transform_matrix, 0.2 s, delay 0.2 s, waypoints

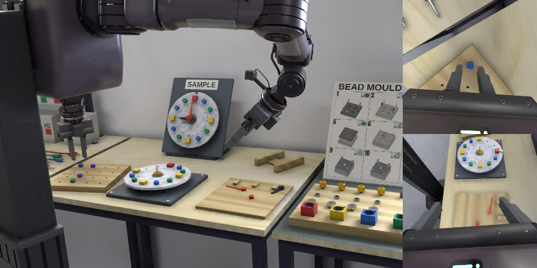R 411 -188 189, -28 64 -72, 92 40 0, 110. L 274 423 59, 0 0 -100, 97 -23 0, 28. Base. Camera -530 -1083 571, 65 71 -27, 73 -68 -7
right matrix: -0.282 0.918 -0.278 0.411 0.659 0.396 0.639 -0.188 0.697 -0.003 -0.717 0.189; gripper: 0.110
left matrix: 0.228 0.974 -0.002 0.274 0.974 -0.228 0.000 0.423 0.000 -0.002 -1.000 0.059; gripper: 0.028
base: 0.000 0.000 0.000

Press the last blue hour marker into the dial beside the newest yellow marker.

right matrix: -0.282 0.918 -0.278 0.410 0.659 0.396 0.639 -0.189 0.697 -0.003 -0.717 0.189
left matrix: 0.229 0.973 -0.001 0.274 0.973 -0.229 0.004 0.421 0.003 -0.002 -1.000 0.059
base: 0.001 0.000 0.000
